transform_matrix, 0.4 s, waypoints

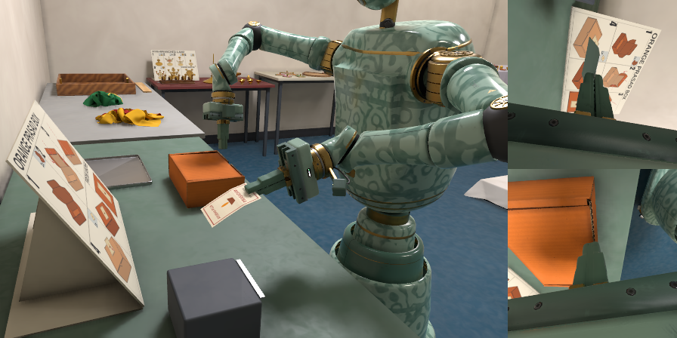R 484 -171 103, 7 32 -94, -97 -22 -14, 0. L 536 277 150, 95 7 -31, 31 2 95, 0. Base. Camera 747 902 428, -30 -89 -34, -95 30 4
right matrix: 0.253 -0.965 0.066 0.484 -0.921 -0.220 0.321 -0.171 -0.295 -0.142 -0.945 0.103; gripper: 0.000
left matrix: -0.073 0.309 0.948 0.536 0.997 0.024 0.069 0.277 -0.002 0.951 -0.310 0.150; gripper: 0.000
base: 0.000 0.000 0.000

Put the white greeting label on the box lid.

right matrix: 0.660 -0.750 0.057 0.507 -0.743 -0.638 0.203 -0.203 -0.116 -0.176 -0.977 0.111
left matrix: -0.072 0.294 0.953 0.530 0.997 0.018 0.070 0.166 0.004 0.956 -0.295 0.152
